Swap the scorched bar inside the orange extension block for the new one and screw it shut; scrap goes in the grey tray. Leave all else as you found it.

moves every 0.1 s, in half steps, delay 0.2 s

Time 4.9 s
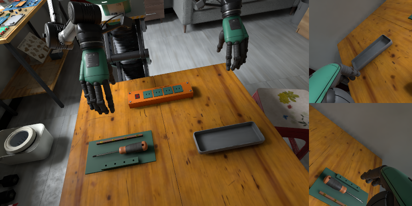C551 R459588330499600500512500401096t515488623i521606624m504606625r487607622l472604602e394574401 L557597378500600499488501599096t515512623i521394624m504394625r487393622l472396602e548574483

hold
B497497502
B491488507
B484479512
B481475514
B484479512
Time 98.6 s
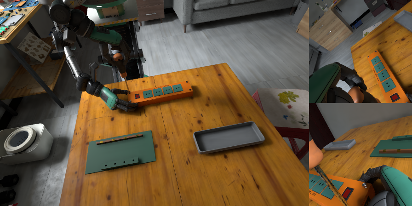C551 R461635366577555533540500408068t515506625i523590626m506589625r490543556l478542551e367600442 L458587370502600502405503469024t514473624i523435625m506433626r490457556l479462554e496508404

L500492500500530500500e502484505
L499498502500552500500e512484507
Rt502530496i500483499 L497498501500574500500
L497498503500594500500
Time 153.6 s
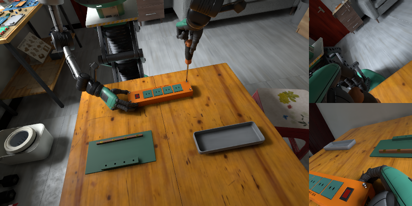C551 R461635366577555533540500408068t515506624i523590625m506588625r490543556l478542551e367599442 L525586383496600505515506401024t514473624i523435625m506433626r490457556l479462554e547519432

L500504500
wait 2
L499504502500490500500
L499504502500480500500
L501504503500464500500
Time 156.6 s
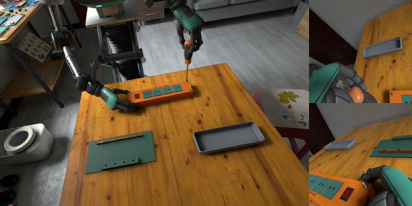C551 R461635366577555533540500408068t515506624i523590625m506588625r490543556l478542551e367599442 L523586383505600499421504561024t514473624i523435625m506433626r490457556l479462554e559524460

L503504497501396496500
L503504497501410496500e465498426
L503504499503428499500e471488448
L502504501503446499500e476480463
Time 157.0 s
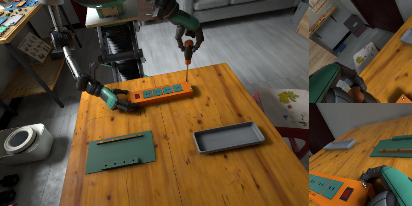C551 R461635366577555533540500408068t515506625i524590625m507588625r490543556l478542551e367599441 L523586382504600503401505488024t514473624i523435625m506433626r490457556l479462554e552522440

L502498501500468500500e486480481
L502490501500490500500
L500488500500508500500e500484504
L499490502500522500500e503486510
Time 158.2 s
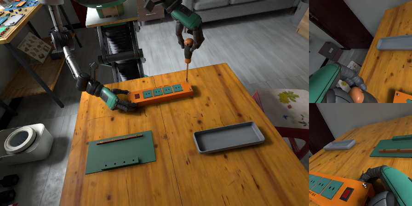C551 R461635366577555533540500408068t515506625i524590625m507588625r490543556l478542551e367599441 L522585383505600500426504568024t514473624i523435625m506433626r490457556l479462554e560522462

L502498507497610503500
L504498506497602503500
L505498504499596504500
L506498502499592504500
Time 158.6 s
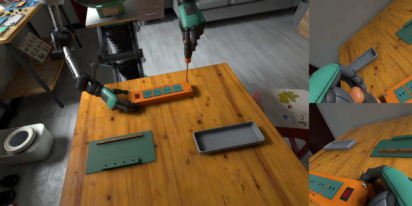C551 R461635366577555533540500408068t515506625i524590625m507588625r490543556l478542551e367599441 L522585385504600497495504600024t514473624i523435625m506433626r490457556l479462554e560533486

L506498502499590504500
L506498500499590504500
L506496500499594504500
L507496498499598504500
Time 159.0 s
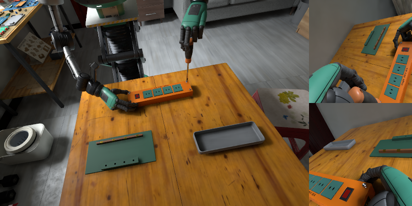C551 R461635366577555533540500408068t515506625i524590625m507588625r490543556l478542551e367599441 L523585385501600495562504578024t514473624i523435625m506433626r490457556l479462554e559532487

L507496498500606504500
L505498498501614503500
L504496495501618503500e492460379
L502496494501618503500
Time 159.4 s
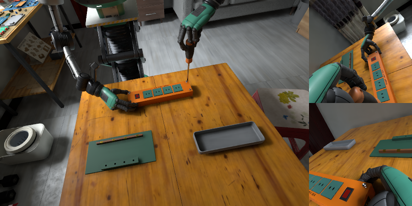C551 R461635366577555533540500408068t515506625i524590625m507588625r490543556l478542551e367599441 L525585385497600495599504514024t514473624i523435625m506433626r490457556l479462554e561527472

L503496493501618503500
L500498494502616501500e462480384
L500498494502614501500
L500496496502606501500e459484415
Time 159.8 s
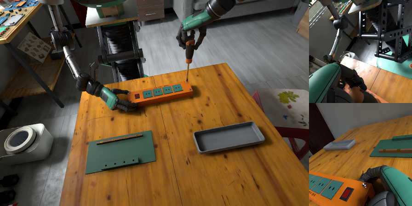C551 R461635366577555533540500408068t515506625i524590625m507588625r490543556l478542551e367599441 L525585384494600499577504437024t514473624i523435625m506433626r490457556l479462554e556522448

L497498497503592499500
L498496495503576499500
L499498497503556499500
L499498497503538499500
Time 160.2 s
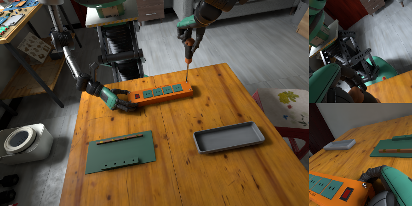C551 R461635366577555533540500408068t515506625i524590625m507588625r490543556l478542551e367599441 L525585383495600503532504405024t514473624i523435625m506433626r490457556l479462554e549519435

L498498499500520500500
hold
hold
L499500502
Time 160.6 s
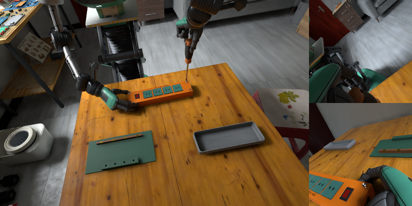C551 R461635366577555533540500408068t515506625i524590625m507588625r490543556l478542551e367599441 L525585383495600504515505401024t514473624i523435625m506433626r490457556l479462554e547519433

L499502504501498498500
L499504504e498492499
L499506502e498494499
L500508500
L500510500
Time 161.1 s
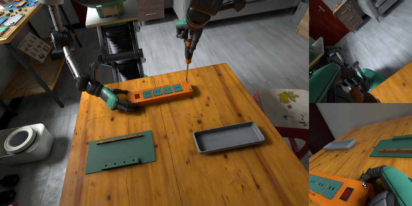C551 R461635366577555533540500408068t515506625i524590625m507588625r490543556l478542551e367599441 L525586383496600504515505401024t514473624i523435625m506433626r490457556l479462554e547519432

hold
hold
hold
L502504501500492500500
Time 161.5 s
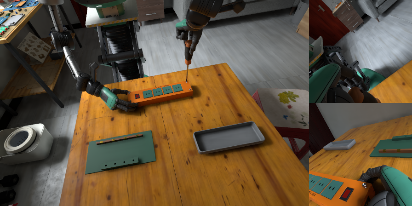C551 R461635366577555533540500408068t515506625i524590625m507588625r490543556l478542551e367599441 L525587383496600504515505401024t514473624i523435625m506433626r490457556l479462554e547519432

Rt503530496m499484498 L501504503500480500500
L501504503500464500500
L501504503500450500500
L501504503500434500500
L502504505500420500500e528506548
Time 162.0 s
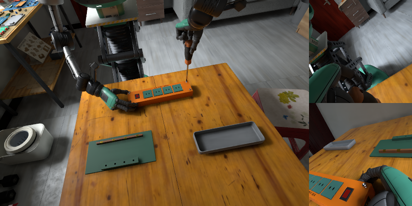C551 R461635366577555533540500408068t515506624i524590625m506588625r490543556l478542551e367599441 L525587384496600504532505405024t514473624i523435625m506433626r490457556l479462554e549520435

L502504507500406500500
L500504506500394500500
L498504506500388500500e537512601
L498504506500388500500
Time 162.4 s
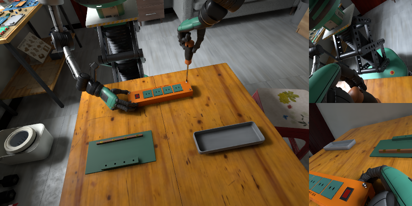C551 R461635366577555533540500408068t515506624i524590625m506588625r490543556l478542551e367599442 L525587384495600500579504438024t514473624i523435625m506433626r490457556l479462554e556522448

L498504506500388500500
L496504505500388500500
L495504502500388500500
L496504500500388500500
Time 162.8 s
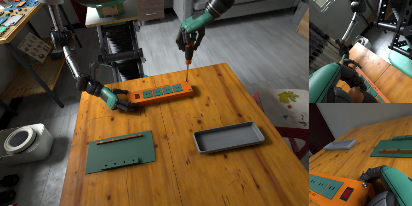C551 R461635366577555533540500408068t515506624i523590625m506588625r490543556l478542551e367598441 L524586385497600496598504521024t514473624i523435625m506433626r490457556l479462554e561526469

L496504500500394500500e490532584
L495506502500402500500
L496506500498408499500
L496506499500410500500
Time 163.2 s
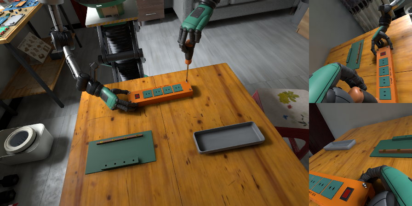C551 R461635366577555533540500408068t515506624i523590625m506589625r490543556l478542551e367599441 L523586385500600495565504576024t514473624i523435625m506433626r490457556l479462554e560532486

L496506499500410500500
L497506497501406498500
L497504497499404497500
L500506496499398497500
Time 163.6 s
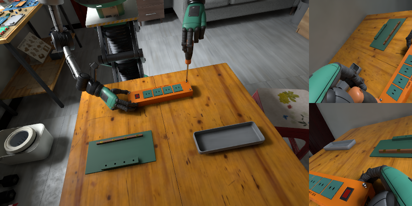C551 R461635366577555533540500408068t515507624i523590625m506589625r490543556l478542551e367599441 L523586385503600496499504600024t514473624i523435625m506433626r490457556l479462554e560532487

L500506494501392498500e507464380
L500504494501388498500
L504504495501386496500
L503504497503388497500e468468365
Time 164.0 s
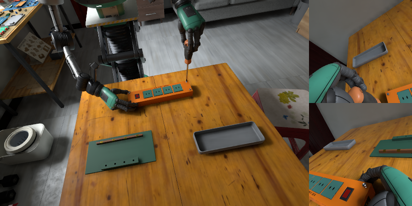C551 R461635366577555533540500408068t515506624i523590625m506589625r490543556l478542551e367599442 L522586384504600498440504580024t514473624i523435625m506433626r490457556l479462554e560525466

L503504497503388497500
L503504497501398496500
L501504498501410498500e466494428
L503504499503430499500e469480447
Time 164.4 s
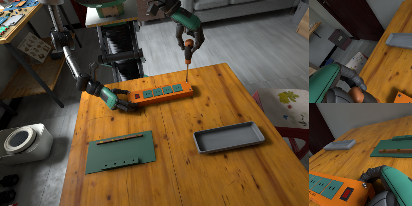C551 R461635366577555533540500408068t515506624i523590625m506588625r490543556l478542551e367599442 L523586383504600502400504507024t514473624i523435625m506433626r490457556l479462554e554521443

L503504499503448499500e476478463
L502496501503472499500
L502488501e495484496
L500488500500510500500e502480507
